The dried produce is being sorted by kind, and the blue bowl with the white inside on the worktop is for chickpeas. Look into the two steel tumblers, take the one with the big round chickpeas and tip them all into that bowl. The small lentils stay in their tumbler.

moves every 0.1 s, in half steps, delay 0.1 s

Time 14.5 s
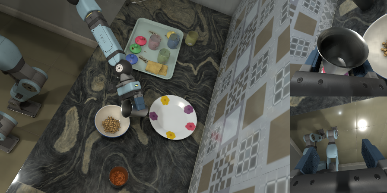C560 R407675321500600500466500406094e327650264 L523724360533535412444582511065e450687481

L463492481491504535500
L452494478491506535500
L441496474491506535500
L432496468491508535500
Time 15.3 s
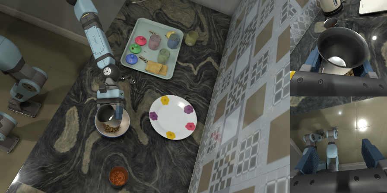C560 R407675321500600500466500406094e327650264 L496722348505535406410543511065e450688480

L401512458496512528500
L401516460498510527500
L401520458497510525500
L403520460496512521500e482522473
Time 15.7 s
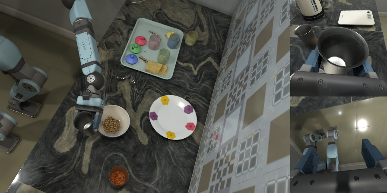C560 R407675321500600500466500406094e327650264 L474725339490532406404523518065e448691477

L404520462498512521500
L402520462500512518500
L401520460499512516500
L404522462499510516500
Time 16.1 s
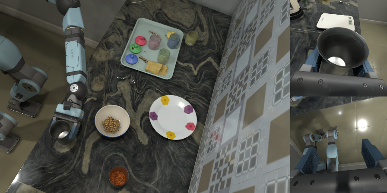C560 R407675321500600500466500406094e327650264 L452730330477528407404509526065e443696471

L413536466501510512500
L424552471500510508500
L453560483
L484560493500500502500
